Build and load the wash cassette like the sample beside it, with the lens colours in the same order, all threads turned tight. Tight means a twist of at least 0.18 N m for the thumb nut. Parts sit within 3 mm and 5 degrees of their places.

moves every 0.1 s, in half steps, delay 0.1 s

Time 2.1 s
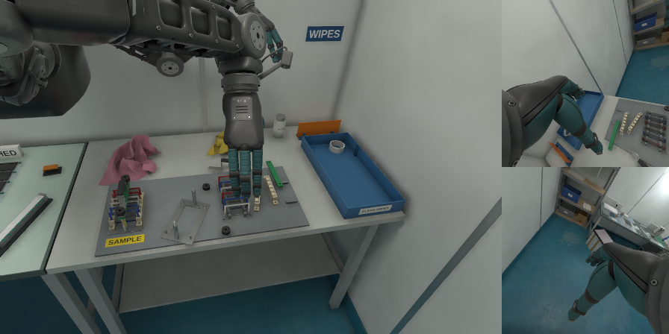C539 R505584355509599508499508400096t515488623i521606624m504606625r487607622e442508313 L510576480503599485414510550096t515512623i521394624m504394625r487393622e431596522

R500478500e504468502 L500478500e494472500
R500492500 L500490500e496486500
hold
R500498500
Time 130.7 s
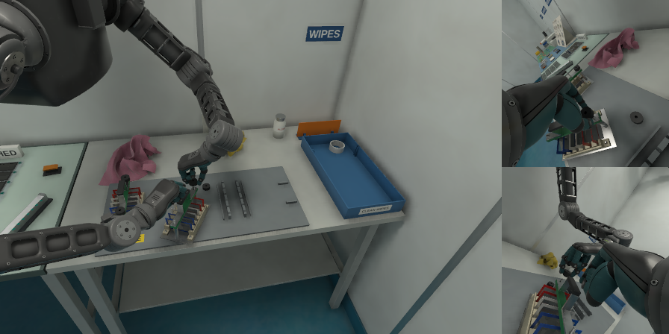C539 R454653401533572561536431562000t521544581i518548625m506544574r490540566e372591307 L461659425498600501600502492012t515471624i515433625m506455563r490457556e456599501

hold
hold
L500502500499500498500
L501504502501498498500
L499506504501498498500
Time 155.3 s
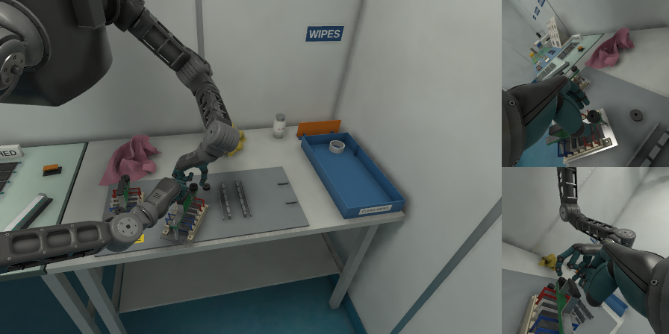C539 R454652402531572562535431563000t521544581i518542622m506544574r490540566e370593310 L460659425500600501599500487040t515481624i523426625m506426625r490460566e456599500

Ri500503502
Rt499500503i499505502
Rt499497520i498519504
Rt496478539i497534504
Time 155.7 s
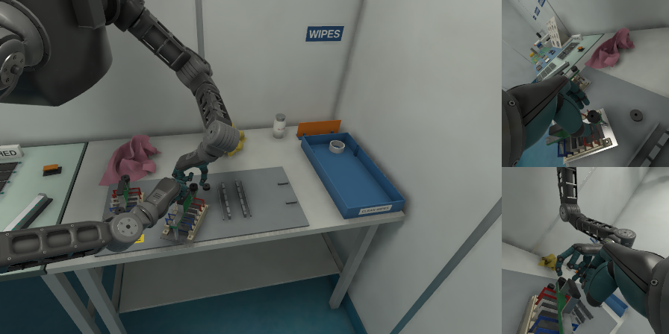C539 R454652402531572562535431563000t521544583i517550625m506544574r490540566e370593310 L460659425500600501599500487040t515481624i523426625m506426625r490460566e456599500

Rt495455539i498544501
Rt496452522i500540496
Rt498464504i501527495
Rt499483498
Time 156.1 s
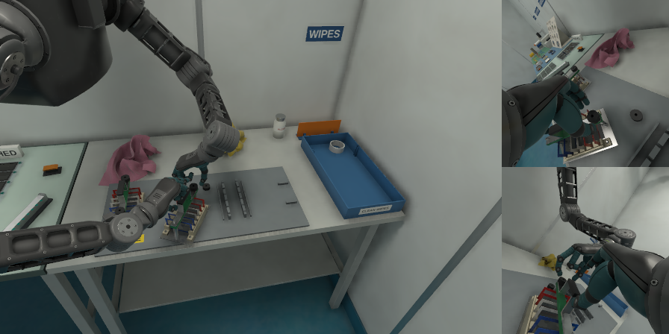C539 R454652402531572562535431563055t516500625i515595627m506544574r490540566e370593310 L460659425500600501599500487040t515481624i523426625m506426625r490460566e456599500

Rt499492498
hold
hold
hold
Lm500499501
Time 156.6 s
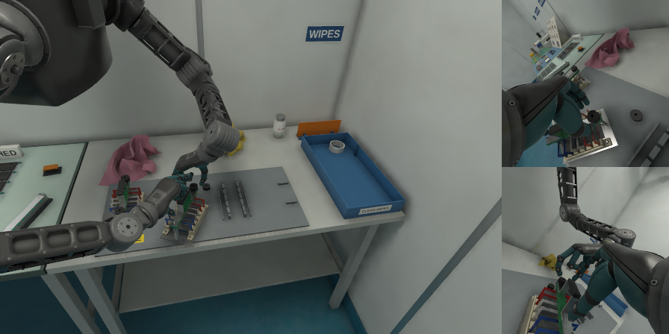C539 R454652402531572562535431563071t515488623i516605624m506544574r490540566e370593310 L460659425500600501599500487040t515481624i523426625m506426625r490460566e456599500

Lt506497501i501495501m500498501
Lt531480497i502477499m500486503r500501508
Lt549460484i503454490m500461501r498489537
Lt545442467i502446479m499440490r495445553
Lt516437456i501456474m498444480r493402525
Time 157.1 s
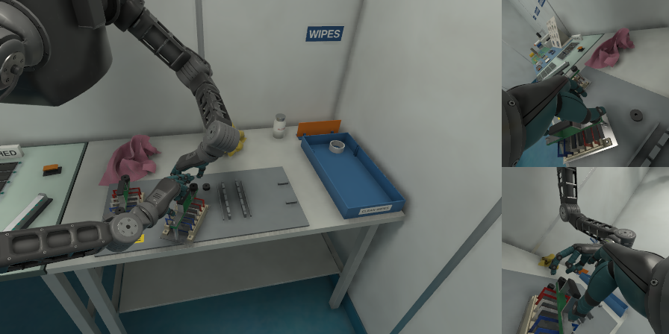C539 R454652402531572562535431563072t515488623i516605624m506544574r490540566e370593310 L460659425500600501599500487045t557455617i526391621m506398629r489458592e456599500

Lt492452464i500477482m498461475r495412497
Lt484475482i500493493m499488490r498452480
Lt489492496i498504505m500498498r500489492
Lt496507506i493525520m499522514r500505503
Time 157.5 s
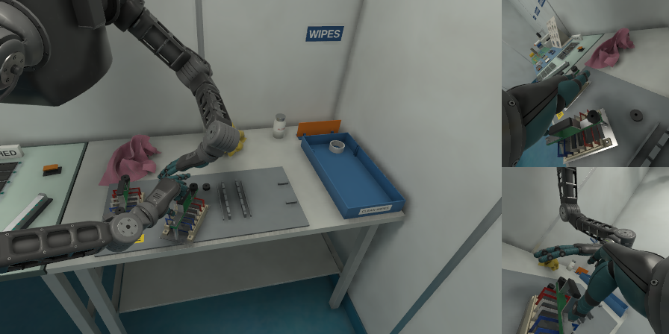C539 R454652402531572562535431563072t515488623i516605624m506544574r490540566e370593310 L460659425500600501599500487028t560399575i526359600m505352607r483361604e456599500

Lt494522512i491557528m499574513r502550517
Lt484536511i493579519m501598479r506590495
Lt472544501i498566505m502573455r507585457
Lt472537494i501536497m502530460r504546448
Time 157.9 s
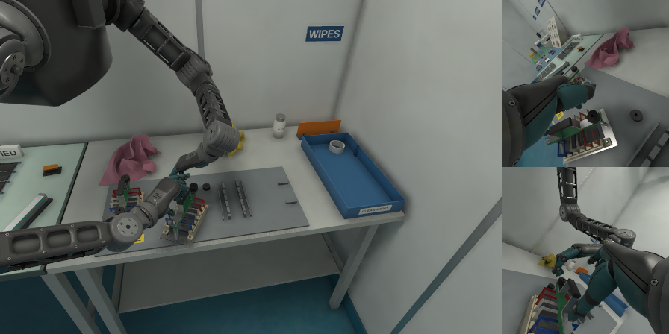C539 R454652402531572562535431563072t515488623i516605624m506544574r490540566e370593310 L460659425500600501599500487000t546425588i516428629m505443607r488435612e456599500

Li501512497
Lt491510497i500503499m501502493
Lt496502497i500504499m500501495r500500497
Lt499501498i500501500m500500496
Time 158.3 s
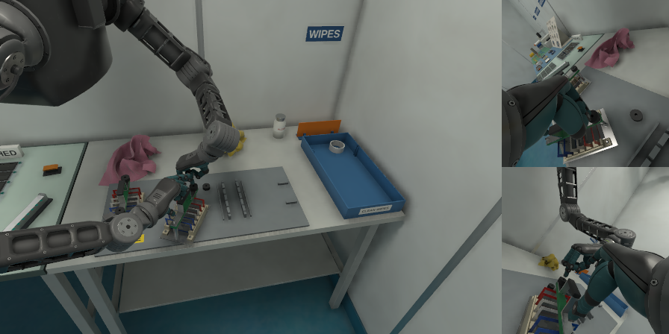C539 R454652402531572562535431563072t515488623i516605624m506544574r490540566e370593310 L460659425500600501599500487000t523456582i517451625m506456577r490460567e456599500

Lt499500498
hold
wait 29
Rt500516502i499490502 L504496499499496504500
Rt500517502i499488502 L510494497498492507500
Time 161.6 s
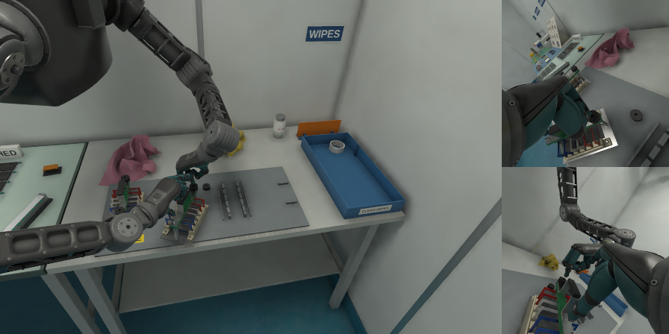C539 R454652402531572562535431563072t515488623i516605624m506544574r490540566e370593310 L460659425500600501599500487000t521456580i517453624m506456574r490460566e456599500

Rt500515501i499488501 L516490498495486512500
Rt500511500 L520486496494482516500
Rt500511500i500499498 L524484497493478519500
Rt500513500i500496499 L527482494491474521500
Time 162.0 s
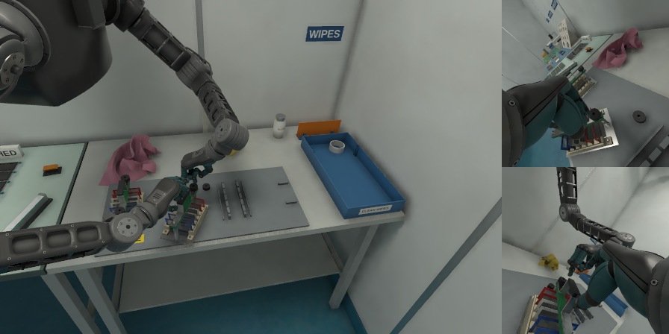C539 R454652402531572562535431563045t515506625i515589627m506544574r490540566e370593310 L463657424492600498600508496000t521456580i517453624m506456574r490460566e456599500

Ri500492499 L528482496492474523500
R500496500t500502500i500490500 L527482494492474523500
R501482502498502501500t500502500i500489500e493496498 L527488494492474523500
R502468508496506501500t501503499i501497500e490490494 L527494494492474523500e504496501
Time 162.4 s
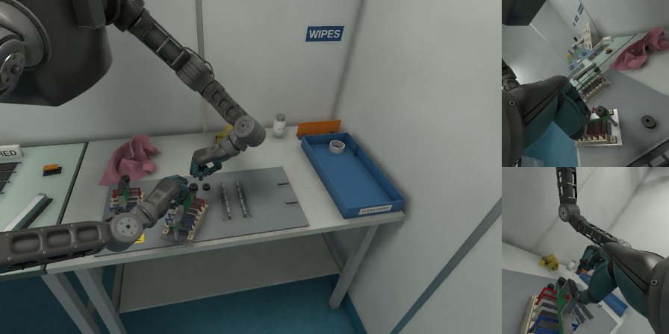C539 R454652402531572562535431563030t515518625i515582625m506544574r490540566e370593310 L469652423476596489596525514000t521456580i517453624m506456574r490460566e456599500

R504460520491512505500t500502500i500496500e503482482 L528498496491474521500e509490504
R509456531488516508500t501504499i501493499e529476469 L531498498491474521500e504494501
R512460542486522510500t500499500i500499500 L526498497491474521500
R511466547485524513500i499500500e590482464 L524498495493474521500
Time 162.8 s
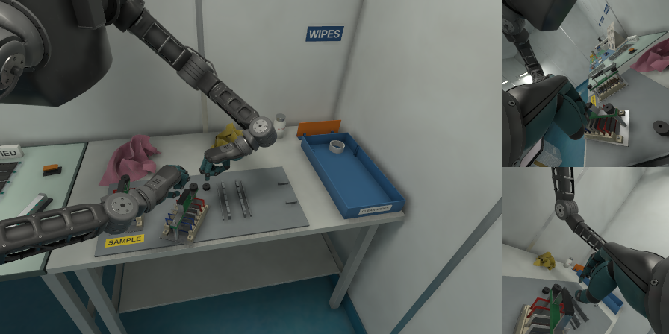C539 R455644406533577555542436564024t515520624i515575625m506544574r490540566e372589306 L474651421464590477585542531000t521456580i517453624m506456574r490460566e457598500

R511476547483526513500i500502500e596498481 L526500495493476521500
R511488547482528516500e579524509 L528500496491474521500
R510494549482528518500 L524500497492474523500
R508500552483528519500 L522500498491476521500
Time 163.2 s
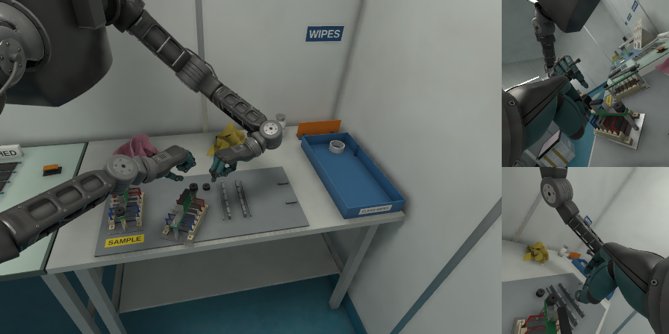C539 R458639415535586537561449561025t515519624i515575625m506544574r490540566e391589303 L480651419455582464570557543000t521456580i517453624m506456574r490460566e456599498

R512506549485528519500 L520498496493480519500
R514510548485528519500 L516498498496482514500
R514516548485528521500 L512500499496486509500
R514520548488528522500 L508500500498492507500
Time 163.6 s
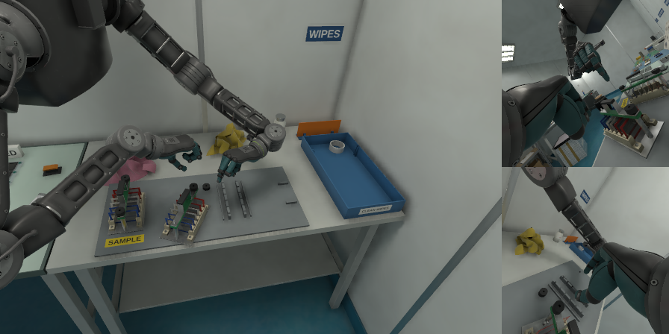C539 R461641425528594519579466552025t515519624i515575625m506544574r490540566e398605317 L484650418451573453553568550000t521456580i517453624m506456574r490460566e455601496

R516528548488528522500 L506500498499496504500
R516536548489530522500e506548609
R514548548491530521500e501538606
R514562548492528523500e503526599
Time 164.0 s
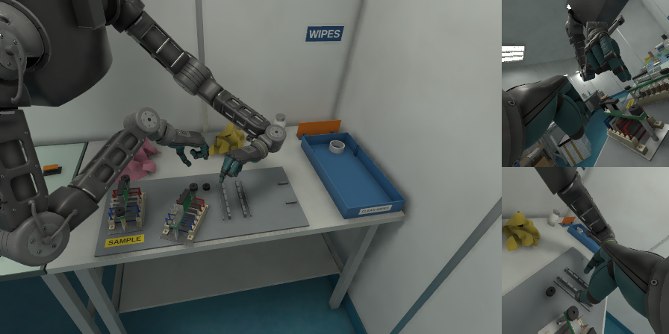C539 R463647435514599506592484535025t515519624i515575625m506544574r490540566e401617340 L485650418450571450549571551000t521456580i517453624m506456574r490460566e455601495

R514574542493524521500
R511584532496520516500 L500500500
R506582521499512511500
R501570512499506504500
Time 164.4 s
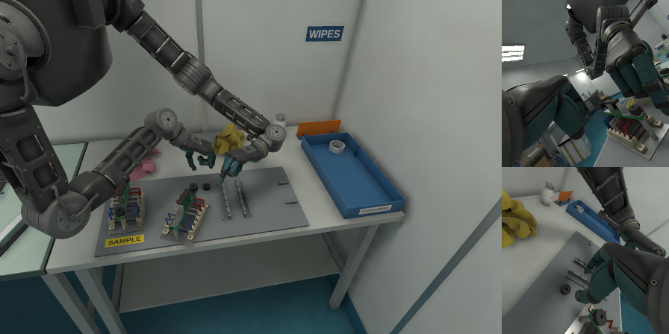C539 R465663444500600500598500518025t515519624i515575625m506544574r490540566e402621358 L485650418450571450549571551000t521456580i517453624m506456574r490460566e455601495

R501550504
R500534500500502500500
R500518500
hold
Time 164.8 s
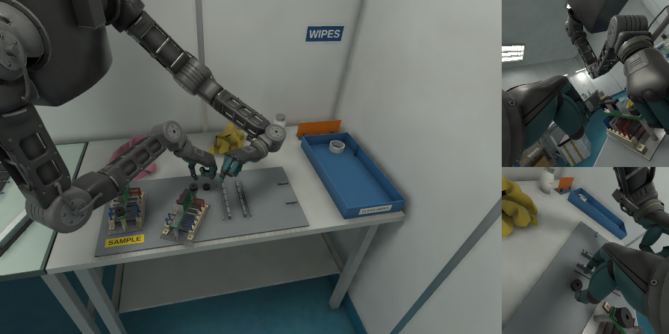C539 R465675446497600499599503515025t515519624i515575625m506544574r490540566e401621361 L485650418450571450549571551000t521456580i517453624m506456574r490460566e455601495

R500500500
hold
hold
R504506499
R508512498
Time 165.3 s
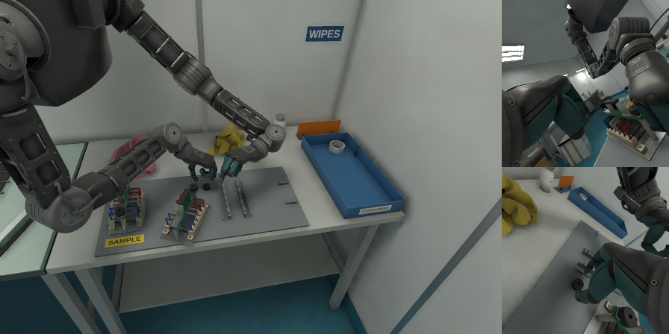C539 R465676446498600499599503515025t515519624i516575625m506544574r490540566e401621361 L485650418450571450549571551000t521456580i517453624m506456574r490460566e455601495

R508520498501498502500
R506528500
R502530499
R500526500
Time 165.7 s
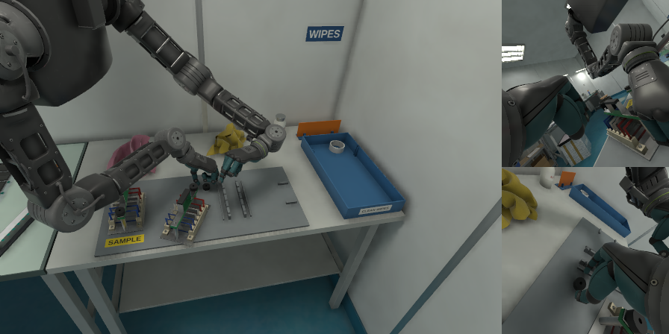C539 R467681445497600499599503515025t515519624i515575625m506544574r490540566e402621361 L485650418450571450549571551000t521456580i517453624m506456574r490460566e455601495

R498520501
R500514500
R501508502
hold
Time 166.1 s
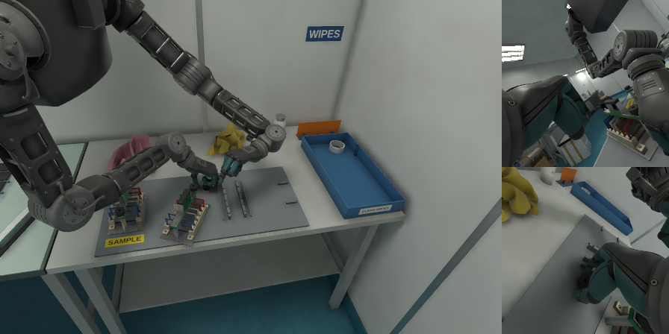C539 R466685445497600500599503515025t515519624i515575625m506544574r490540566e402621362 L485650418450571450549571551000t521456580i517453624m506456574r490460566e455601495

hold
hold
Ri499500500
hold
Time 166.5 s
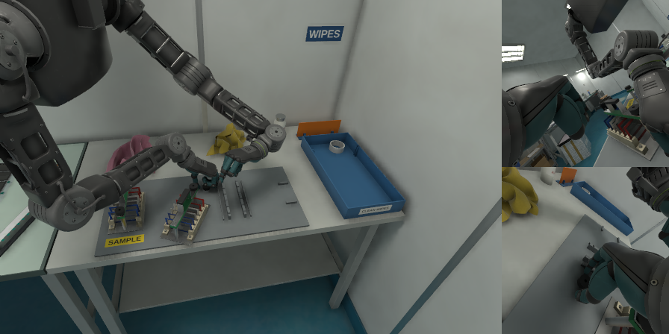C539 R467685445497600500599503515025t515519624i515575625m506544574r490540566e402621362 L485650418450571450549571551000t521456580i517453624m506456574r490460566e455601495

hold
R499500498
hold
hold
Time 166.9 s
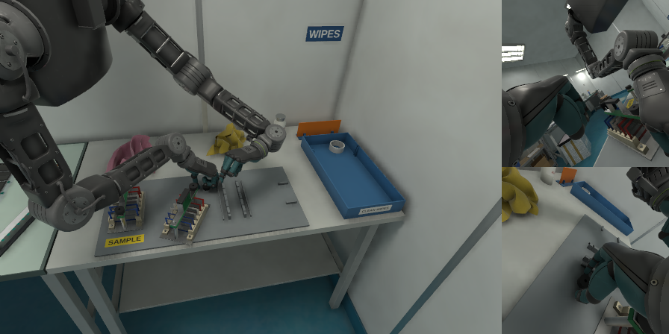C539 R466685445497600500599503515025t515519624i515575625m506544574r490540566e402621362 L485650418450571450549571551000t521456580i517453624m506456574r490460566e455601495

hold
hold
hold
Rt500501500
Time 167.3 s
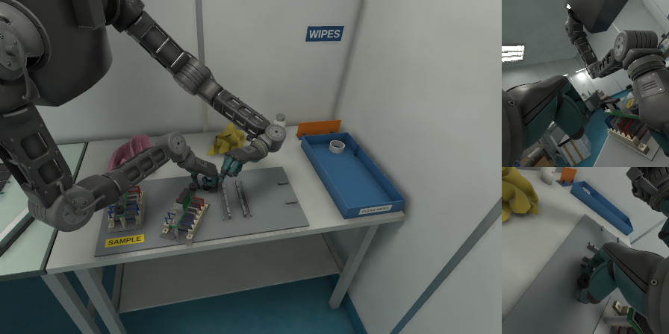C539 R466685445497600500599503515025t515519624i515575625m506544574r490540566e402621362 L485650418450571450549571551000t521456580i517453624m506456574r490460566e455601495

Rt500505500i500496500
hold
Rt500504500i500495500
Rt500504500i500495500
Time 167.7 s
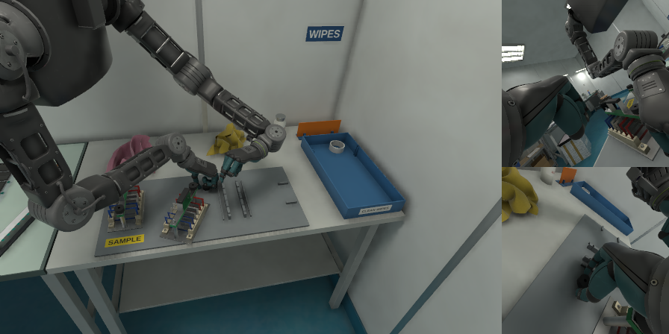C539 R467685445497600500599503515019t515523624i515572625m506543574r490540566e402621362 L485650418450571450549571551000t521456580i517453624m506456574r490460566e455601495

Ri500495500
Rt499504500i500495500
Rt499504500i500495500
Rt500504500i500495500
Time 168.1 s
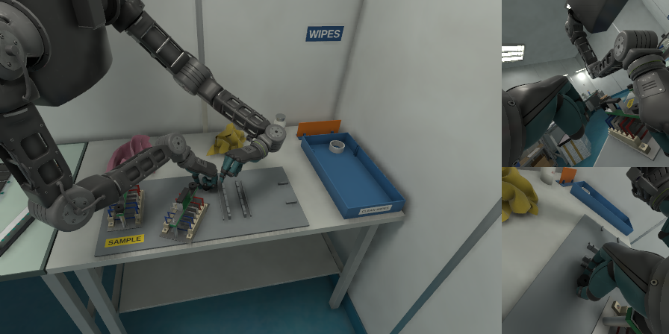C539 R467685445497600500599503515014t515527624i515568626m506543574r490540566e402621362 L485650418450571450549571551000t521456580i517453624m506456574r490460566e455601495

Rt501501500i501497500
Rt501505498i501493498m500500499r500500499
Rt501509497i502489497m500500497r500500497
hold
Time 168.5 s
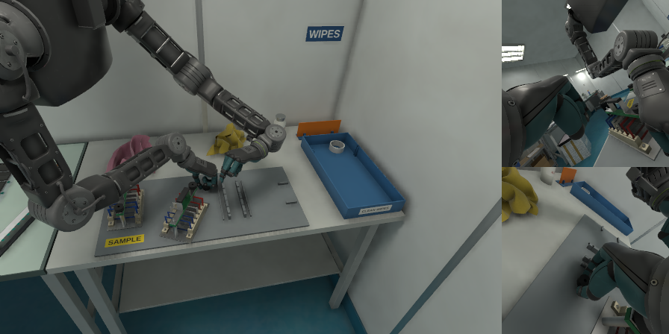C539 R467685445497600500599503515012t515528624i515566626m506543573r490541565e402621362 L485650418450571450549571551000t521456580i517453624m506456574r490460566e455601495

R500492500t501510498m500500497r500500497
R500480500m500500497r500500497
R499464498m500500497
R500450494m500500497r500500497
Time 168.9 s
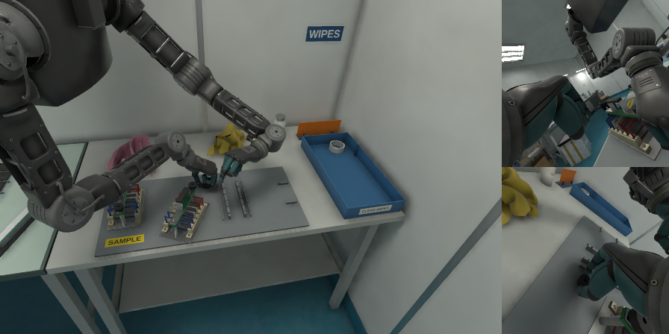C539 R466682445497600500599503515011t515528624i516566625m506544569r490541561e402621362 L485650418450571450549571551000t521456580i517453624m506456574r490460566e455601495

R497434482500502500500
R493422469500504500500m500500497r500501497
R489420453500506500500e470500473
R485426440500508500500m500500497r500501498e454498471
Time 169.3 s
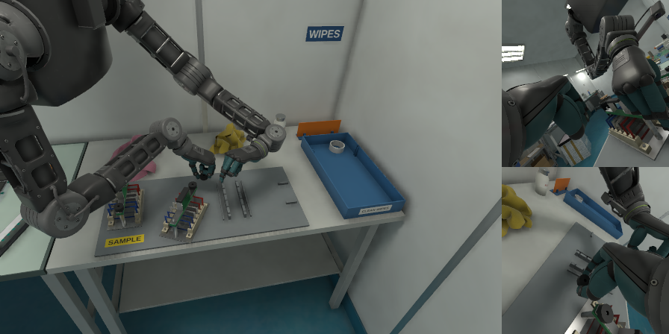C539 R466667440497600500599503514011t515528624i516566625m506544566r490541558e401621357 L485650418450571450549571551000t521456580i517453624m506456574r490460566e455601495

R479440427498508501500e457494458
R479450417498508501500m500501498r500501498
R477462411498510501500 L493498496
R474474410500510500500 L477494494
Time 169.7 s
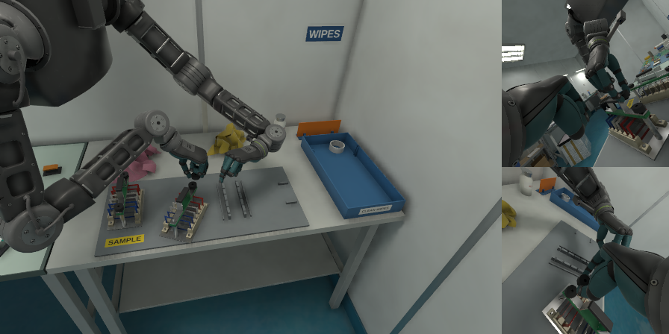C539 R461654424497600500600503508011t515528624i516566625m506544563r490542556e392620348 L485650418450571450549571551000t521456580i517453624m506456574r490460566e455601495

R474486408500510500500 L459494493
R475494405498512501500 L443496489
R474506408498512501500 L432500486e458524541
R476518413500510500500 L423502484500498500500e456524542
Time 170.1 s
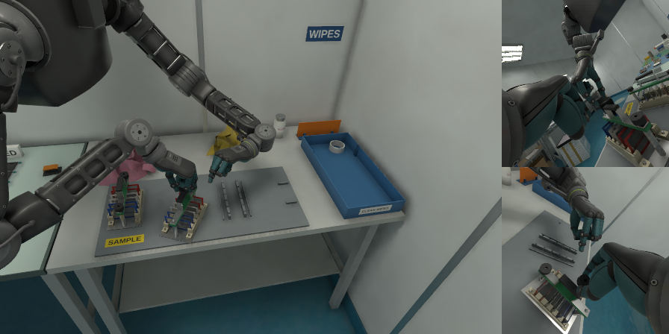C539 R456651404497600500600503499012t515528624i516566625m506545563r490543555e383612331 L475649416450571450549570551000t521456580i517453624m506456574r490460566e449605501

R480530429500508500500 L425504484e455522533
R485536448 L436508487e462518521
R491536469498504499500 L456512492e474512511
R496530487 L476516496
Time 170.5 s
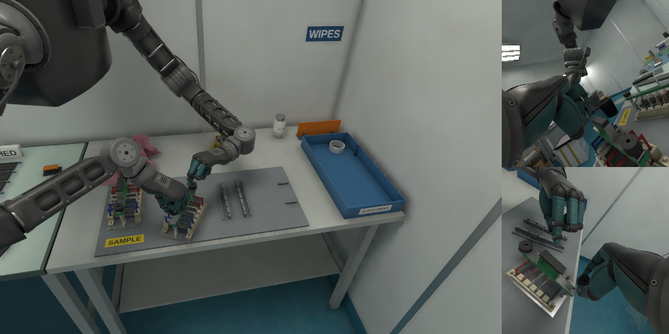C539 R451657390497600500600503495012t515528624i516566625m506545563r490543555e377602317 L460650413451571450549570552000t521456580i517453624m506456574r490460566e440609508

R499520498 L491512498
L498506499
hold
hold
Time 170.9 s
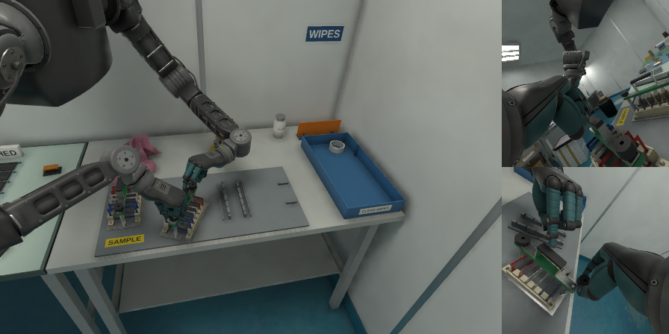C539 R451661389497600499600503494012t515528624i516566625m506545563r490543555e376601316 L458652412451571450549570552000t521456580i517453624m506456574r490460566e438611508

L502500501499500498500
R501492502
R499484504
R494490510
R490502515499500498500
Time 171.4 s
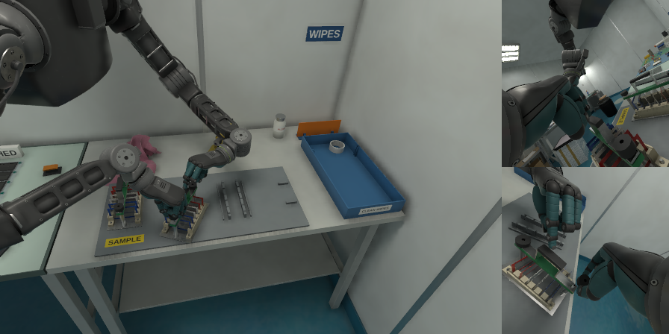C539 R451659389497600499600503494012t515528624i516566625m506545563r490543555e376602317 L458652413451571450549570552000t521456580i517453624m506456574r490460566e438610508

R491510511 L498500501
R497512503
hold
hold
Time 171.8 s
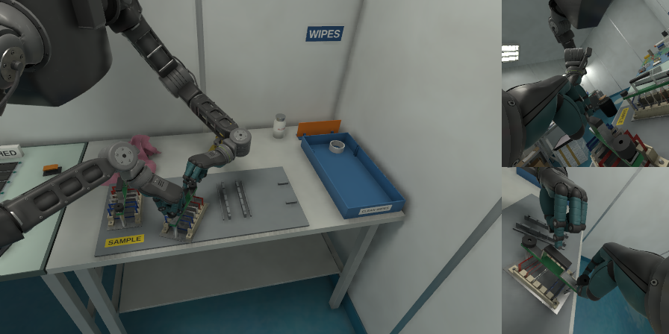C539 R450660391498600499600502493012t515528624i516566625m506545563r490543555e375603318 L458652413451571450549570552000t521456580i517453624m506456574r490460566e438611508

hold
hold
R500500500
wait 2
R500502500
R500504500500498500500
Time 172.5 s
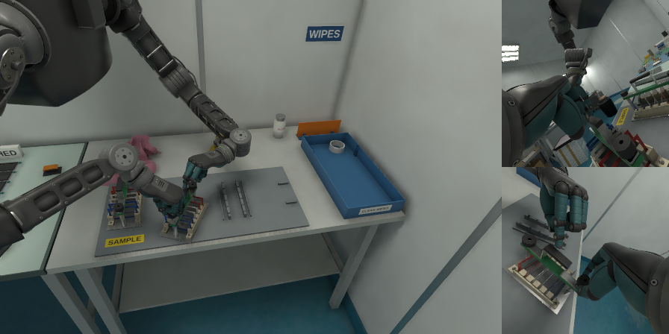C539 R450661391498600499600502494012t515528624i516566625m506545563r490543555e375603318 L458652413451571450549570552000t521456580i517453624m506456574r490460566e438611508

R500506500
R500508500
R500510500
R500510500
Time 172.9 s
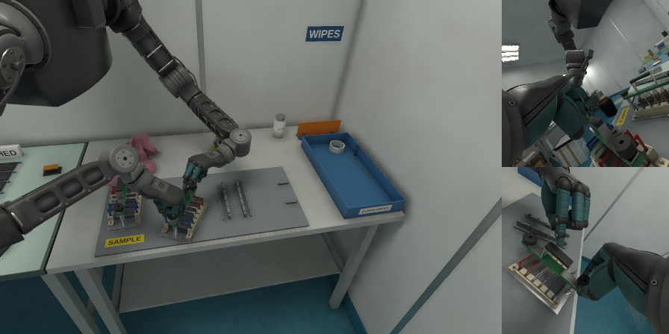C539 R450662391498600499600502494012t515528624i516566625m506545563r490543555e375603318 L458652412451571450549570552000t521456580i517453624m506456574r490460566e438611508

R500510500
R500508500
R501506502
R501504502
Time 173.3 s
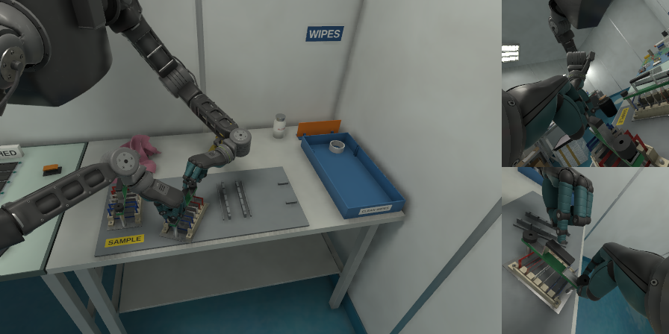C539 R450664391498600499600502494012t515528624i516566625m506545563r490543555e375603318 L458652413451571450549570552000t521456580i517453624m506456574r490460566e438611508

R500504500
R500504500
R500504500
hold
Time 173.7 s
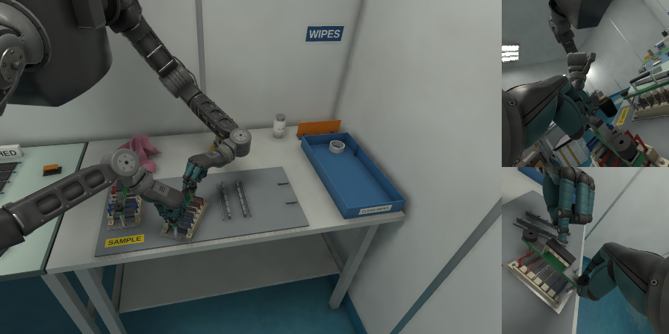C539 R450665391498600499600502494012t515528624i516566625m506545563r490543555e375603319 L458652412451571450549570552000t521456580i517453624m506456574r490460566e438611508

hold
Rt503510498r500501500 L499506504501500502500
L497516511
L497520511
L500518506
